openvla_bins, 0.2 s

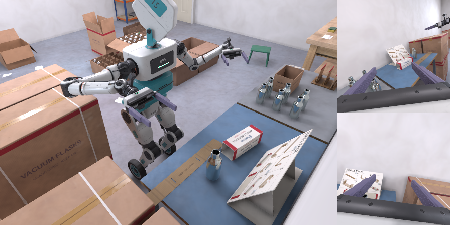R -29 10 899, 70 48 -53, -71 44 -55, 128. L 478 -348 1582, 8 66 -74, -99 14 1, 128. Base. Camera 968, -2 -79 -61

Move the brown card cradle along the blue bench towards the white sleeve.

127 128 128 128 128 128 255 128 128 128 128 128 128 255 128 128 134
